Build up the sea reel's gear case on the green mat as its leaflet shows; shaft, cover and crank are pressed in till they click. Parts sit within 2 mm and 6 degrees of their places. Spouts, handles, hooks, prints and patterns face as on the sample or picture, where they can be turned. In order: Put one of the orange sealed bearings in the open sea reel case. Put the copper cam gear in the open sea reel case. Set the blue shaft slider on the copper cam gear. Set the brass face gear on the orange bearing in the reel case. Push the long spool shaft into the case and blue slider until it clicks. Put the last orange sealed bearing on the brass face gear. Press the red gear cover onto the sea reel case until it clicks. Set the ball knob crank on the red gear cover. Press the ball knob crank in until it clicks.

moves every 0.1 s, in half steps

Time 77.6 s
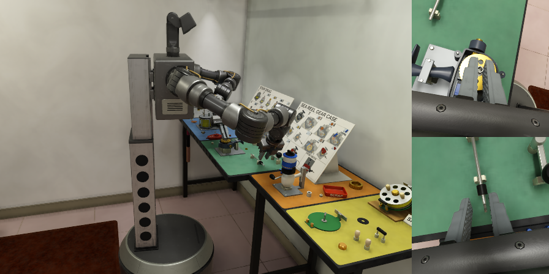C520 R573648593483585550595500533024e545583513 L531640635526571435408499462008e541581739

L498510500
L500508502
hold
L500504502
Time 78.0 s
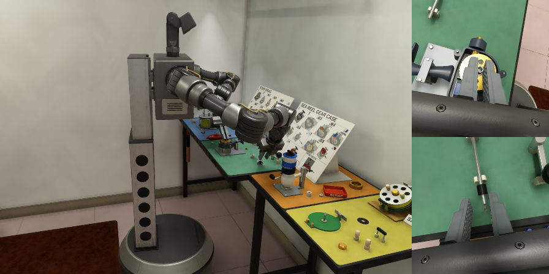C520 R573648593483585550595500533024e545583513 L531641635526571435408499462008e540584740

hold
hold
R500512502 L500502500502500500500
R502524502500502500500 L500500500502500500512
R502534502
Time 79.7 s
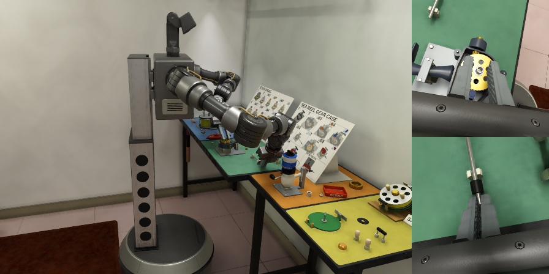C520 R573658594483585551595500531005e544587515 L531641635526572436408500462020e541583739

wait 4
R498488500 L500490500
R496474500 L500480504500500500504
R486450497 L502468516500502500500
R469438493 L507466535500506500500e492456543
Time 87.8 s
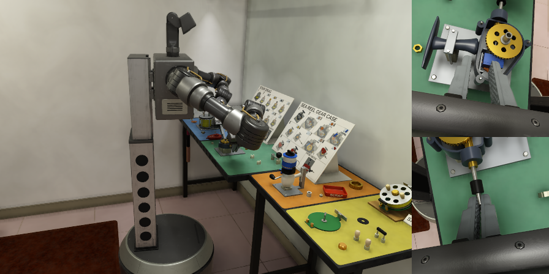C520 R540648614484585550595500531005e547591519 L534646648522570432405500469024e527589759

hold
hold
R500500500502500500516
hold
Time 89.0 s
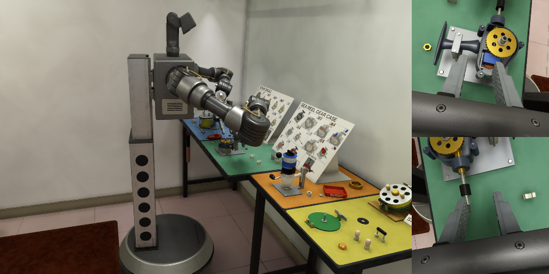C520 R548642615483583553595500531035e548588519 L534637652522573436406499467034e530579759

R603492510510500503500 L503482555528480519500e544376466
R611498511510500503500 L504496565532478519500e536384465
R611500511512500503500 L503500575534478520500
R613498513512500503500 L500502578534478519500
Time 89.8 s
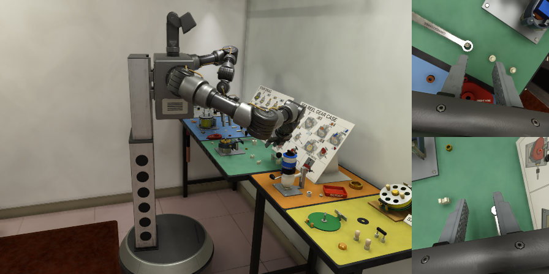C520 R586642619479575563595501531035e557586531 L534636678513596474419495442034e537544751

R532524503 L496500576534478520500
R512518501500500500500 L496498576532480519500e498456480
R502510498 L496498580525478515500
L499498586516476506500
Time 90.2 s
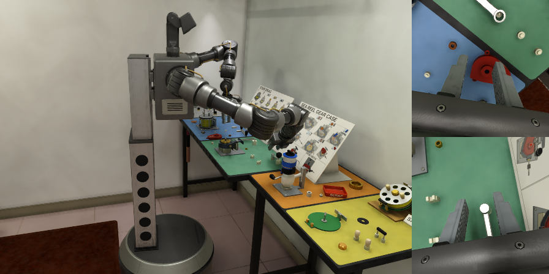C520 R590646619479574564595500531035e559587534 L534636694503600496430499429034e537536749

L500500599502470496500
L501500611493468487500
L500500623490464481500
L500500623490464479500e366524635
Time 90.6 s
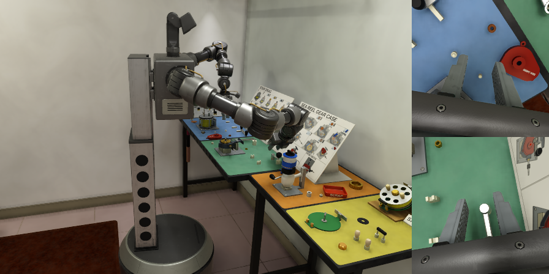C520 R590646619479574564595500531035e559587534 L534636716512599494447502415034e521538770

R500500500 L500500621490464479500e349528624
L500500621488464481500e332536610
L500500619490464479500
L500500617492466477500
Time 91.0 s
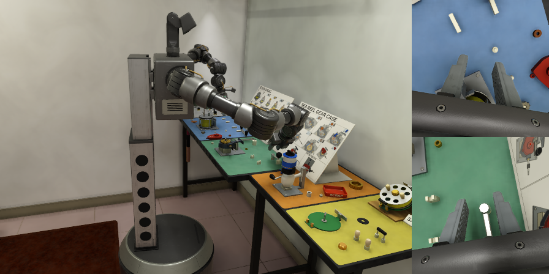C520 R590646619479574564595500531035e559587534 L534636736525596491466501406034e490545792

L499502612495468473500
L501500609497468472500
L501500607499468470500
L501498607499468470500
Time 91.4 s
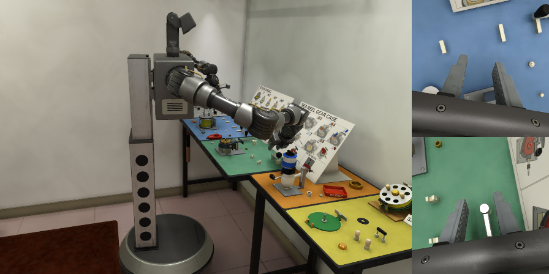C520 R590646619479574564595500531035e559587534 L535636757543590496487502401034e460555799

L501500609499468472500
L501500607499468472500
L501498609499466472500
R500500500 L501498609501466472500
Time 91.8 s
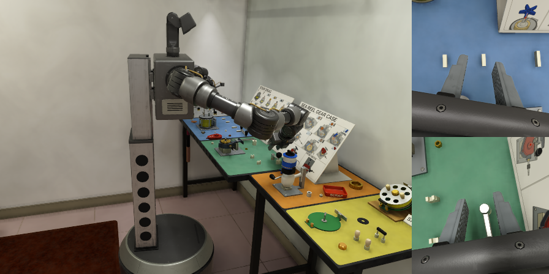C520 R590646619479574564595500531035e559587534 L535636780561579508511501401034e438563798

L501496615500466478500
L500500625501464490500
L501500631500462498500
L501500633500460500500
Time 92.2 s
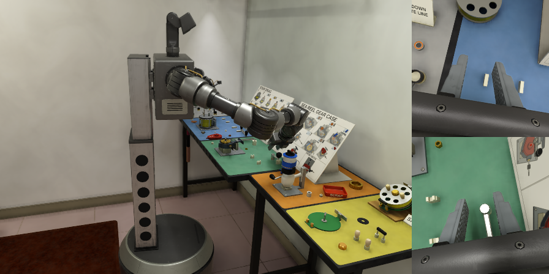C520 R590646619479574564595500531035e559587534 L535636804562575523534500406034e432564796

L501504629500458500500
L500508623500458502500
L499522608500462502500
L501542591500472502500
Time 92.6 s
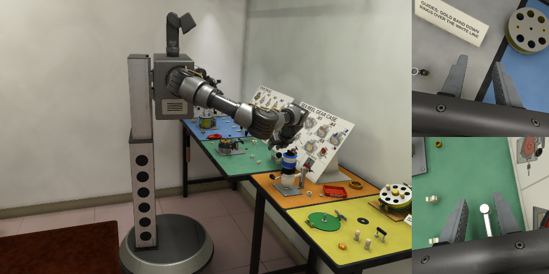C520 R590646619479574564595500531035e559587534 L535637824555575536555499417034e437562797

L502558562500482500500
L501564532
L501552510
L500532500
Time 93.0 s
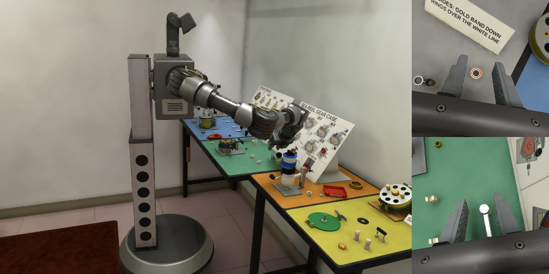C520 R590646619479574564595500531035e559587534 L535648833552575540562499421034e445562799

L500514498
hold
hold
hold
L500510500
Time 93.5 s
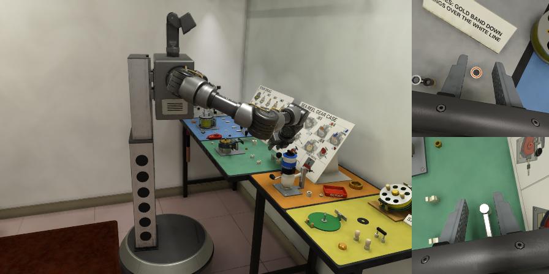C520 R590646619479574564595500531035e559587534 L535650833552575540562499421034e446562799

L500522500
L500530500
L502532500
L502526500
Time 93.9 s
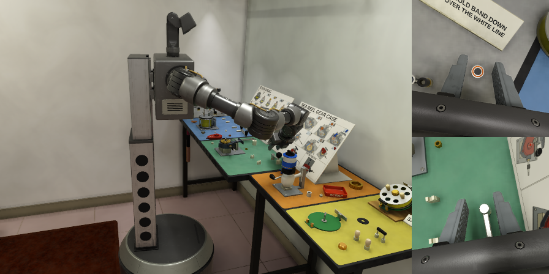C520 R590646619479574564595500531035e559587534 L535655833552575540562500421034e449563799

L500522500
L498516500
L500512500
hold
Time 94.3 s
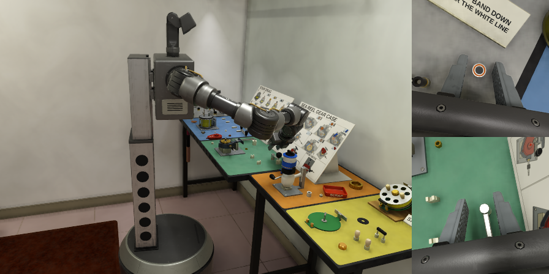C520 R590646619479574564595500531035e559587534 L535659833552575540562499421034e451564799

hold
hold
L498500500502500502466
hold
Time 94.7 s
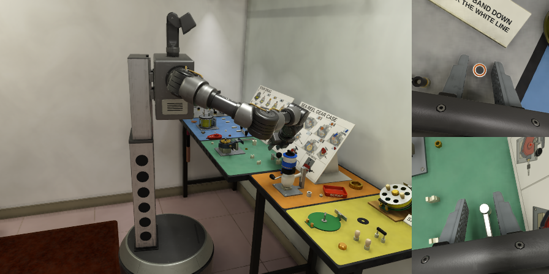C520 R590646619479574564595500531035e559587534 L535659833551576541562500421025e452564799

L500500498500500500500
hold
L500500500
hold
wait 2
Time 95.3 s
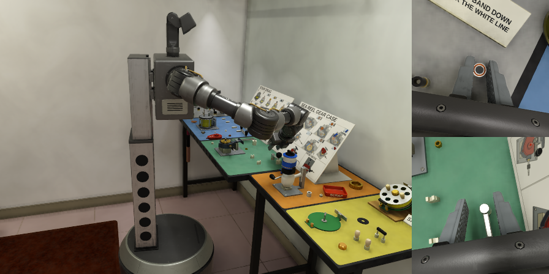C520 R590646619479574564595500531035e559587534 L535659833552575540562500421018e452564799

L500486500
L500470500
L500440500
L500416498
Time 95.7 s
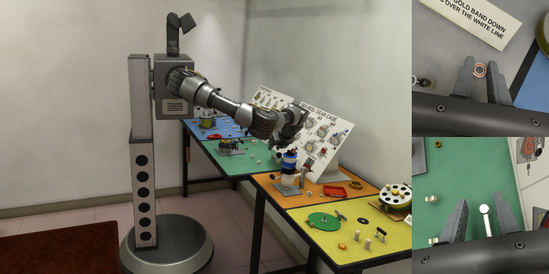C520 R590646619479574564595500531035e559587534 L535654833552575540562500421018e448563799

L500394498
L501384494
L500386476500504502500
L501398452500508504500
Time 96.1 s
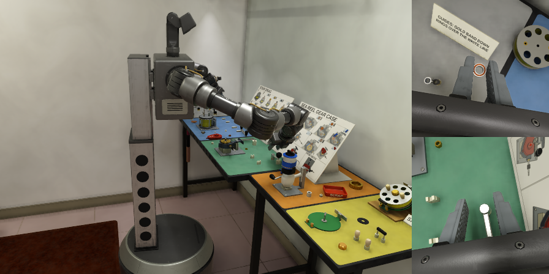C520 R590646619479574564595500531035e559587534 L535631830552576540560500420018e439561798

L500424420497518508500
L500450398495528512500
L500478379495534514500
L499494373495536512500
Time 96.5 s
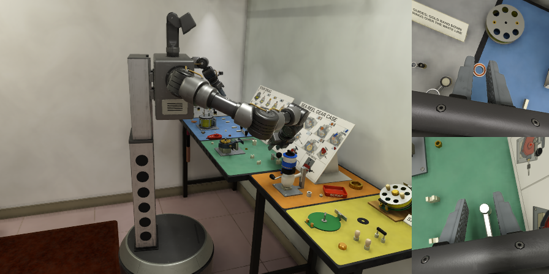C520 R590646619479574564595500531035e559587534 L535622811553580529546502411018e437560797

L499500367495534512500
L499502367495534512500
L499502365495534514500
L497504367493534513500
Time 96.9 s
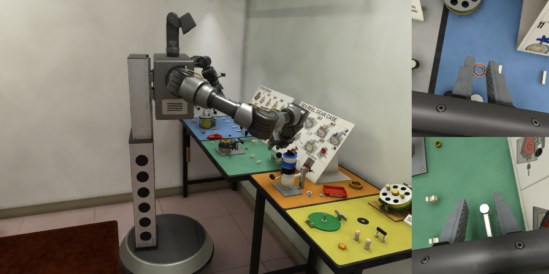C520 R590646619479574564595500531035e559587534 L534622787552584515525502403018e441559798

L499502369493534513500
L499502367495534514500
L499502369498532518500e604476502
L497504369502532524500e633466495
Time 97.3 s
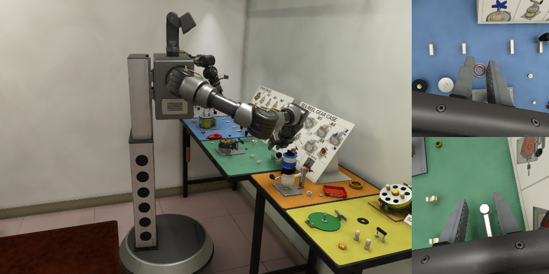C520 R590646619479574564595500531035e559587534 L534622762545589503504501400018e454557799

L497502369503532528500e659448482
L498502377505530527500e660434468
L500500401504524520500e631404457
L499500434503518514500e589382451
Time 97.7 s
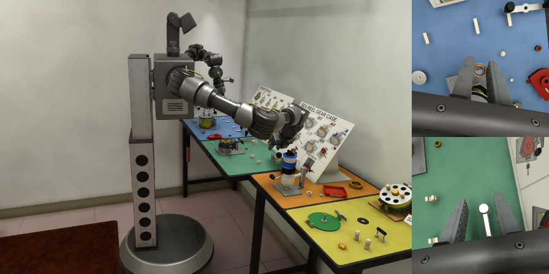C520 R590646619479574564595500531035e559587534 L534622741531595499485504401018e483544794

L496500459501510510500e557380449
L495498465501508510500e552392445
L498498464501508510500e554408441
L500500462501510508500e552426441
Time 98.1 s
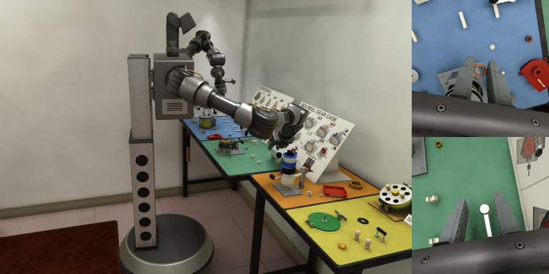C520 R590646619479574564595500531035e559587534 L533622734525597499479504402018e494523784

L500500442503514512500e571440429
L497500411504522519500e599466415
L497498385506530525500e618494407
L496500375505532529500e617508399
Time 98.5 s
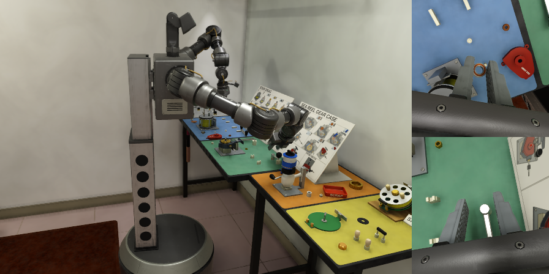C520 R590646619479574564595500531035e559587534 L533622717512599499464503407018e512516768

L498500379502530522500e597502397
L495500385497528514500e574496401
L497500389490528501500e554498421
L499500393483526488500e540508442
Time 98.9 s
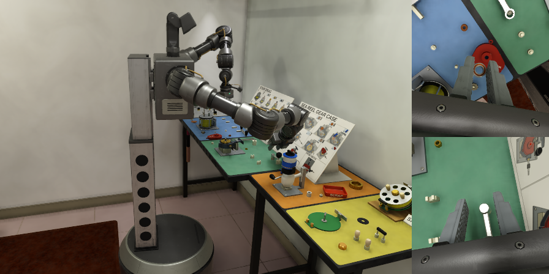C520 R590646619479574564595500531035e559587534 L533622695505600495447499415018e528516749

L500500403480524482500e532514457
L498502417480520482500e522498456
L497502425481518484500e506444416
L495504431483518486500e485388352
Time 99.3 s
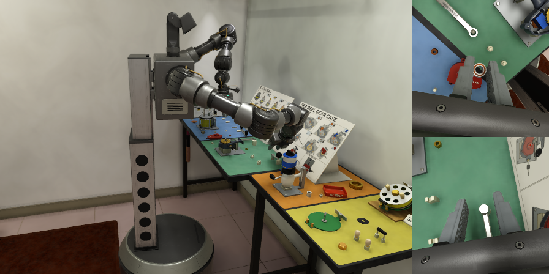C520 R590646620479574564595500531035e559587534 L532623681513598483437495423018e533514738

L500498440485514486500e468376318
L505496448487512487500e473420353
L505496452487512489500e489472412
L504500442485516486500e506502444
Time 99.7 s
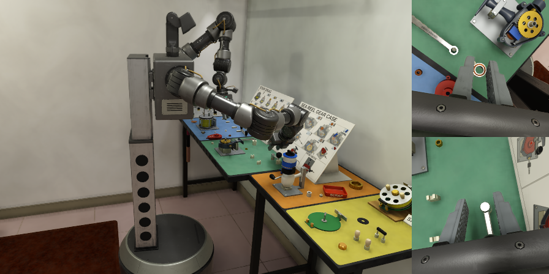C520 R590646619479574564595500531035e559587534 L532622669519595474430495429018e528498710

L504500422480520482500e514516443
L500500401476524478500e520528442
L494498395474524475500e532546465
L493504405474524475500e551574511
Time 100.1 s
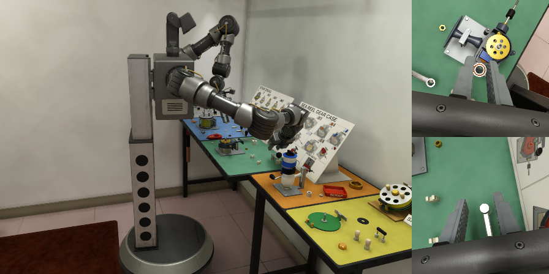C520 R590646619479574564595500531035e559587534 L532623650527585456418496442018e532502699

L496510419474524475500e569608557
L498528436480520480500e572632565
L498546443487514487500e562640544
L496556455e548632527
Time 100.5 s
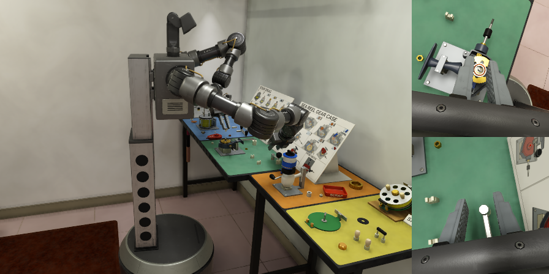C520 R590646620479574563595500531035e559587534 L532629638530576443412500453018e544525708

L497558474498502498500e533618529
L499546492e519590530
L500530502e509560527
Le504532519
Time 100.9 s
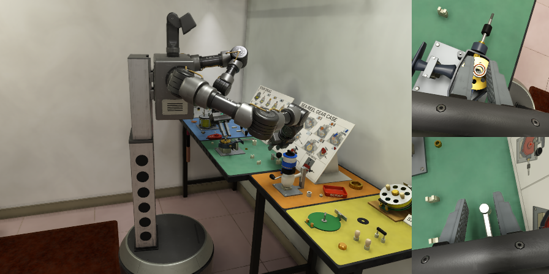C520 R590646619479574564595500531035e559587534 L531636635531576442412500453018e549543713

L498502500
hold
hold
hold
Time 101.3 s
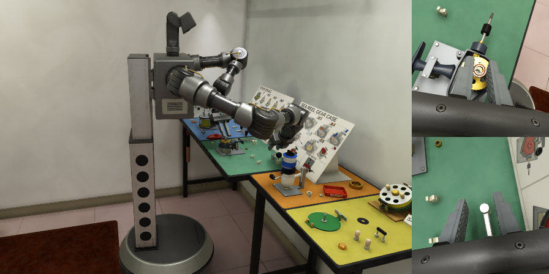C520 R590646619479574564595500531035e559586534 L531637635531576442412500453018e549545714

hold
hold
L500502500
L500506500
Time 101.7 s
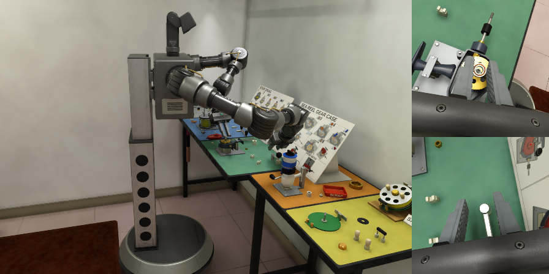C520 R590646619479574564595500531035e559586534 L531637635530576442412500453018e549545714

L500510502e501524514
L500510502e502534518
L500510502e502534518
L500510500
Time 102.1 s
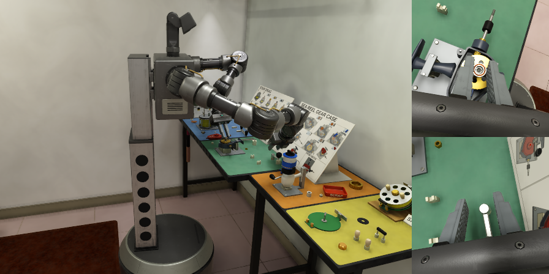C520 R590646619479574564595500531035e559586534 L531639636530576442412500453018e549550717

L500512500
L500510498
L500510500
L500510500
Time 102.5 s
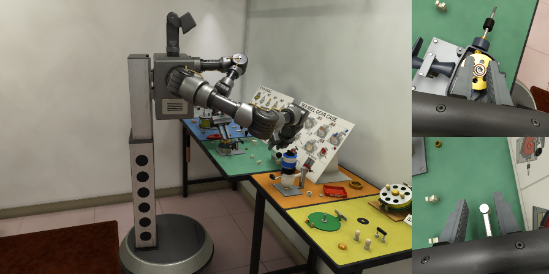C520 R590646619479574564595500531035e559587534 L531641635530576442412500453018e549554718

L500508500
L500504500
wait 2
L500502500
L500500500500500500510
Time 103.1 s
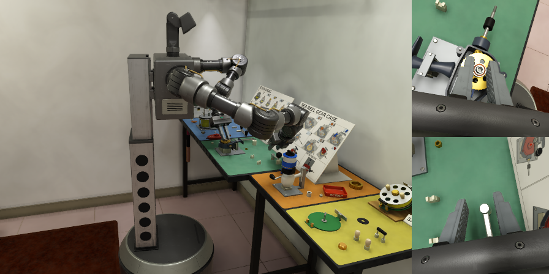C520 R590646619479574564595500531035e559587534 L531641635531575442412500453018e549555719

hold
hold
hold
L500498500
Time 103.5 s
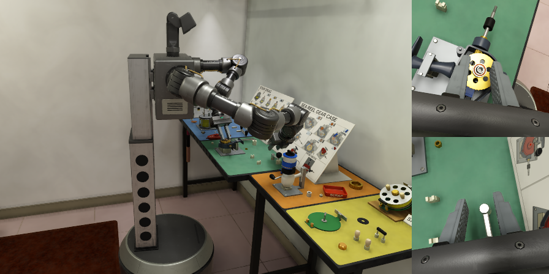C520 R590646619479574564595500531035e559587534 L531641635531575442412500453028e549555719

L498486500
L500474502502498500516
L505470513502490502500
L512478523506480503500
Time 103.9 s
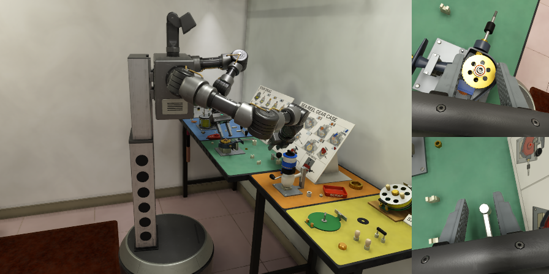C520 R590646619479574564595500531035e559587534 L532637637532576444414500450044e549548716

L517490536508470505500
L522498542509464507500
L523504547509458509500e486438418
L521506548507458507500e484450418
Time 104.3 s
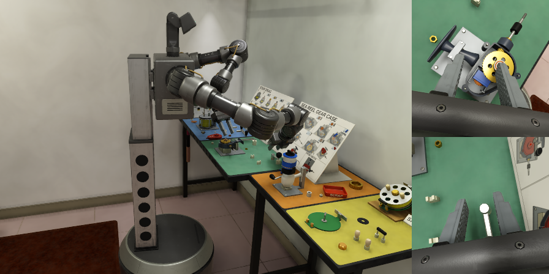C520 R590646619479574564595500531035e559587534 L536637645541581457428499431044e547534703

L519506548507458507500e485464426
L521506548507458507500e485470432
L520506544505458509500e485478446
L518506546505458507500e488486455
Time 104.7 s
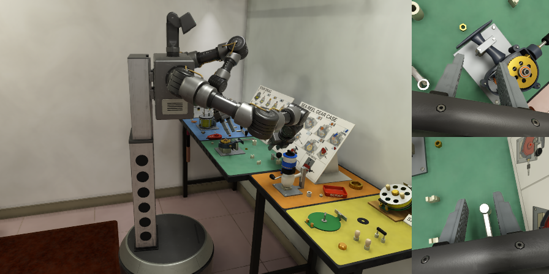C520 R590646619479574564595500531035e559587534 L539638653546584470446499416044e545529691

L516506546505458507500e491492465
L512504545505458507500e496498476
L512504543503458506500e498502484
L508506543501458506500e503510494
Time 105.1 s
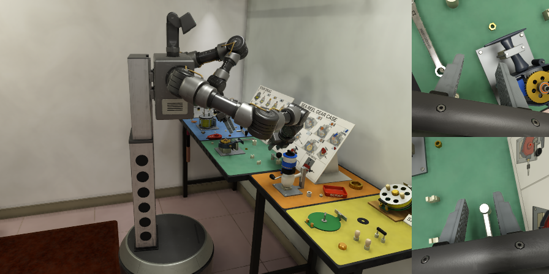C520 R590646619479574564595500531035e559587534 L542639662548587487474500403044e544528687

L506508543501458506500e504514500
L502506542501458506500e506516505
L500506540501458506500e505518507
L496506538500458504500e509522511
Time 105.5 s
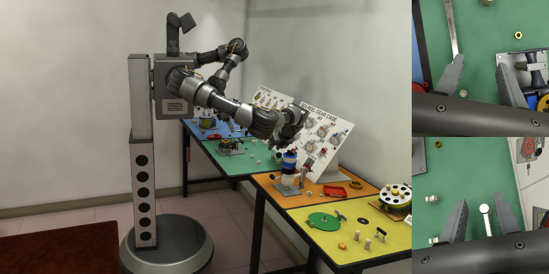C520 R590646619479574564595500531035e559587534 L543640670546589501502500400044e545531688

L494506540500458504500e507524511
L492506539500458502500e504516500
L490504537500458502500
L486506537500458502500
